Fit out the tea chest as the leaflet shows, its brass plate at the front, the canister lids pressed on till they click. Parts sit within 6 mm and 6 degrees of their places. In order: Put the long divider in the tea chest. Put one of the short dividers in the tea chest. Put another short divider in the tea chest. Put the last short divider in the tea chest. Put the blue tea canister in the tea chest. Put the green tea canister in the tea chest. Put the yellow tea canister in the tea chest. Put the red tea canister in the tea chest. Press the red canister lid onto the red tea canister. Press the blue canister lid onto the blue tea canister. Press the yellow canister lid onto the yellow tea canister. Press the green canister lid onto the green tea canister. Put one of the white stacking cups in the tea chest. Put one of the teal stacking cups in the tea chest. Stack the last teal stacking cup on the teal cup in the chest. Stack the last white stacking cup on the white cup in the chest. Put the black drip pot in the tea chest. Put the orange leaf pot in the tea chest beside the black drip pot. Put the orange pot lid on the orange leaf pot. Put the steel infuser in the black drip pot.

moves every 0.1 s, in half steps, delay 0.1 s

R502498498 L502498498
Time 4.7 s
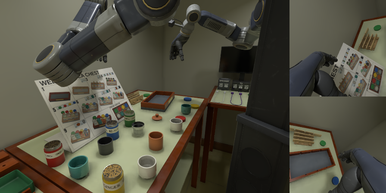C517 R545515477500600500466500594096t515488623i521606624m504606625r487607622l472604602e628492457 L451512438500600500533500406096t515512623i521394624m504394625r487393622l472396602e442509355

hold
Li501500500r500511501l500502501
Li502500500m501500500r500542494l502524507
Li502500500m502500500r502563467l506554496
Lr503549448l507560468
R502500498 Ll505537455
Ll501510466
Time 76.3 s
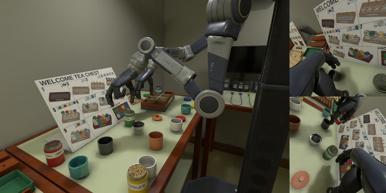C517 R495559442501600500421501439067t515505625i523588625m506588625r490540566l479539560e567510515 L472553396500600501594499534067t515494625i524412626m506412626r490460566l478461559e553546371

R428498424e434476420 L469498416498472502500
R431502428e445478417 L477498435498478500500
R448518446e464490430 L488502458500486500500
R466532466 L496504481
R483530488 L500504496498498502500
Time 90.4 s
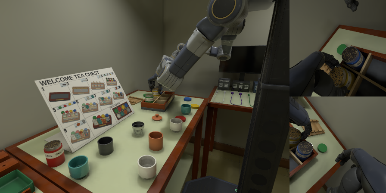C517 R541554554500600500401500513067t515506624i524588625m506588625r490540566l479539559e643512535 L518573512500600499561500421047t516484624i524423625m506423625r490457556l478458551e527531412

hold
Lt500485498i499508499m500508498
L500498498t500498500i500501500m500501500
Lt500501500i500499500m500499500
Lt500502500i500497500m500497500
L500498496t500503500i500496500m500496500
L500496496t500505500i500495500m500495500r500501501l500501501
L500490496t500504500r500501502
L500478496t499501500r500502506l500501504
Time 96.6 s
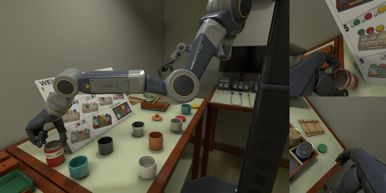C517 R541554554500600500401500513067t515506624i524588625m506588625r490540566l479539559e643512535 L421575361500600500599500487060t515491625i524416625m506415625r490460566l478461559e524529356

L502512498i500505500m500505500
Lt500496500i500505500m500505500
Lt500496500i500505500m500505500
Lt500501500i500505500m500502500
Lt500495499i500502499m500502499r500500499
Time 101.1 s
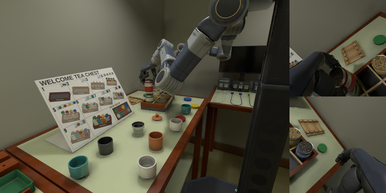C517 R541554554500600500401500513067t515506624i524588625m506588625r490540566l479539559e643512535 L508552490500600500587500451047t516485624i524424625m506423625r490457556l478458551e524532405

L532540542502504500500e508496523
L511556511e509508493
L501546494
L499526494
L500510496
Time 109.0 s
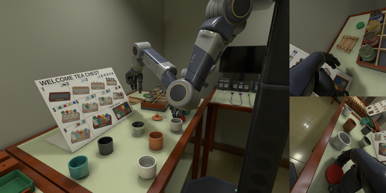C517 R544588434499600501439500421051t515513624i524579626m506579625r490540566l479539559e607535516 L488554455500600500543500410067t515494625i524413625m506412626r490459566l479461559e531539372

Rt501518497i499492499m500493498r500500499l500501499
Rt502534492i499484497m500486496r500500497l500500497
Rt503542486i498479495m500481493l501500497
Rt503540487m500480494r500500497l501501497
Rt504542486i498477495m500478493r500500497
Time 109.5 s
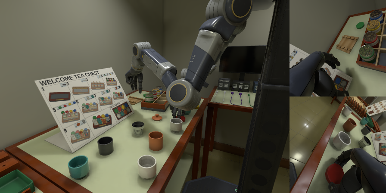C517 R544588434499600501439500421046t515517624i524577625m506578625r490540563l479539556e607535516 L488554455500600500543500410067t515494625i524413625m506412626r490459566l479461559e531539372

Rl500500498
Rr500500497l500500498
hold
R502502500r500501497l500501498
R502502502
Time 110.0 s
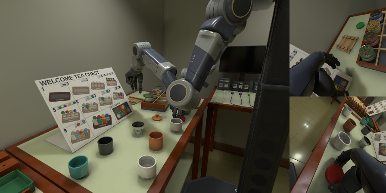C517 R544588434499600501439500421046t515516624i525577625m507577625r490540558l479540553e607535516 L488554455500600500543500410067t515494625i524413625m506412626r490459566l479461559e531539372

hold
Rt505543485i497479495r500501499l500501499
hold
hold
R502494500r499501499
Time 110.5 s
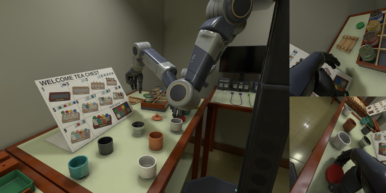C517 R544588434499600501439500421046t515516624i525577625m507577625r490542557l478542551e607535516 L488554455500600500543500410067t515494625i524413625m506412626r490459566l479461559e531539372

R502484500
R502462500
R502440504
R496424514
R489418523
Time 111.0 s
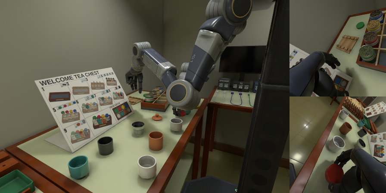C517 R543576435499600501438500421046t515516624i525577625m507577625r490542556l478542551e605533518 L488554455500600500543500410067t515494625i524413625m506412626r490459566l479461559e531539372

R482432532500510500500
R479450540500520500500
R477466546500528500500t506543485r500501499
R474476551500534500500
R469484561500536500500
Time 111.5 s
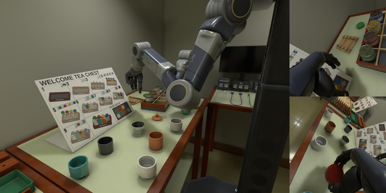C517 R537563447499600500424500435046t516516624i525577625m507577625r490543556l478542551e607532520 L488554455500600500543500410067t515494625i524413625m506412626r490459566l479461559e531539372

R466492567500536500500
R464496570500536500500e517498506
R462498572500536500500
R462500574500536500500
R464500574500538500500
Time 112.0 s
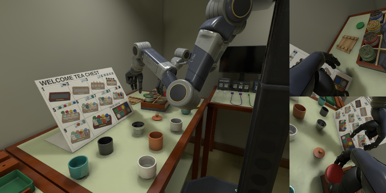C517 R527562466500600500407500464046t517516624i525577625m507577625r490543556l478542551e611532521 L488554455500600500543500410067t515494625i524413625m506412626r490459566l479461559e531539372

R464498574500538500500
R462498572500536500500
R462498572502536500500
R462500572502536500500e485492506
R466500567502532502500
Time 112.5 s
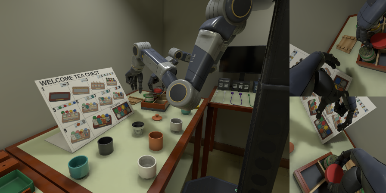C517 R516562487500600500400500499046t517516624i525577625m507577625r490543556l478542551e610532521 L488554455500600500543500410067t515494625i524413625m506412626r490459566l479461559e531539372

R472498555500526502500
R482502536500518500500
R492506517502510500500
hold
hold
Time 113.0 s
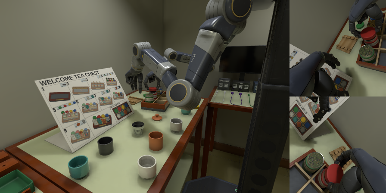C517 R511563496500600500401500514046t517516624i525577625m507577625r490543556l478542551e608532521 L488554455500600500543500410067t515494625i524413625m506412626r490459566l479461559e531539372

hold
hold
R504508500
R504516500
R504520500t503543485m499480494
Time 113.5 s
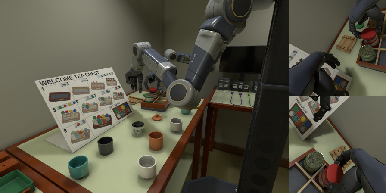C517 R512565496500600500401500513046t517516624i525577625m507577625r490543556l478542551e609533520 L488554455500600500543500410067t515494625i524413625m506412626r490459566l479461559e531539372

R502520500
R502522500
R502522498
R502524500
R502528500
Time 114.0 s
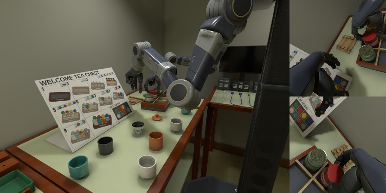C517 R511569496499600500401499513045t517516624i524577625m506577625r490543556l478542551e611534518 L488554455500600500543500410067t515494625i524413625m506412626r490459566l479461559e531539372

R504528500
hold
hold
R502514500
R502506500t501533491i498484497m500485496
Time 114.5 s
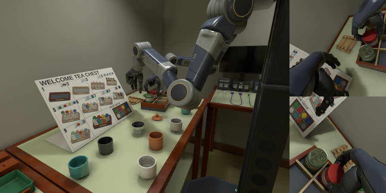C517 R511569496498600500401498513045t518516624i524576625m506576624r490543556l478542551e611534518 L488554455500600500543500410067t515494625i524413625m506412626r490459566l479461559e531539372

R502502500t500512498i499495499m500495499e493494509
R502498498t500499500i500501500m500501500e495494510
R504498498t500498500i500502500m500502500
Rt500498500i500503500m500503500
Rt500497500i500504500m500504500
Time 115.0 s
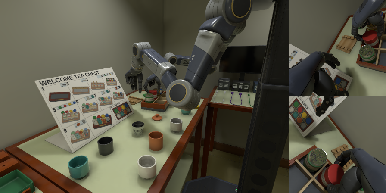C517 R511569496500600500401500513051t518512624i524579625m506579624r490543556l478542551e610534519 L488554455500600500543500410067t515494625i524413625m506412626r490459566l479461559e531539372

R502496498t499494499i500507500m500507500r500498504l501498502
R502490500t498496500i500505501m500505501r500499504l501498503
R502478500t498499500i499502501m500501501r500498507l500498506
R502456498
R500438498t499498500i500503500m500503500r500500504
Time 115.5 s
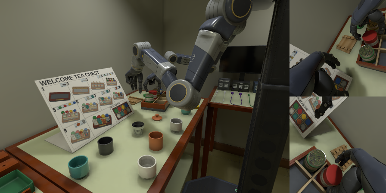C517 R512564496500600500401500513061t516508624i524584626m506584625r490540563l478539557e609532520 L488554455500600500543500410067t515494625i524413625m506412626r490459566l479461559e531539372

R500436498500496500500r500500502l501500502
R502448500500490500500r500500502
R504470500500480500500l501500502
R504490500500470500500r500500501l500500501e504480523
R502502500500476500500
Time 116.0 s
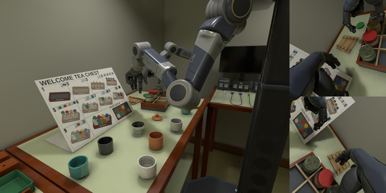C517 R512553496500600501400500497066t515506624i524588626m506588625r490540566l479539560e606527526 L488554455500600500543500410067t515494625i524413625m506412626r490459566l479461559e531539372

R502506500500486500500
hold
R502500500
hold
hold
R502494498 L502494498
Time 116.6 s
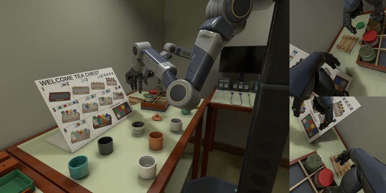C517 R512554496500600500400500493066t515506624i524588626m506588625r490540566l479539560e607526527 L488554455500600500543500410067t515494625i524413625m506412626r490459566l479461559e531539372

R502482498e500482500 L502482498e500482500
R502466498e500464500 L502466500e500464500
R502454498e498454500 L502452500e496454502
R502448498e496454502 L504446498e492454501
R500450500e496456502 L502450498e494456499
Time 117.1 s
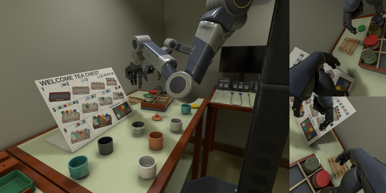C517 R512543496500600500400500493066t515506624i524588626m506588625r490540566l479539560e606518527 L488542455500600500543500410067t515494625i524413625m506412626r490459566l479461559e530530372

R502458500e498458500 L500458498e498458500
R502466500e502460498 L500466498e504460500
R502478498e504470496 L502478498e508470499
hold
hold
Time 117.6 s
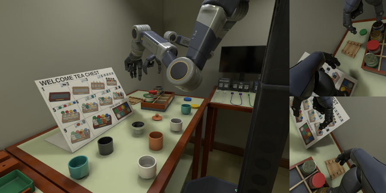C517 R512537496500600500400500493066t515506624i524588626m506588625r490540566l479539560e607509526 L488536455500600500543500410067t515494625i524413625m506412626r490459566l479461559e532521372

hold
hold
L502498500
B500496500
B499484500
